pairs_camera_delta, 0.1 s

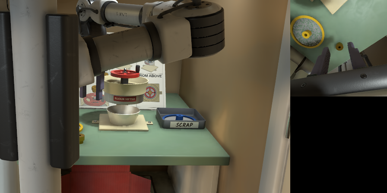R -147 -6 942, -5 97 25, 93 14 -33, 39. Base. Camera 1221, 6 -97 -25

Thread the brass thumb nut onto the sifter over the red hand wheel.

position x=-17 y=+45 z=-17 rotation rx=+0.3 ry=-3.6 rz=-1.0 | base forward=+0 left=+0 turn_left=+0.0
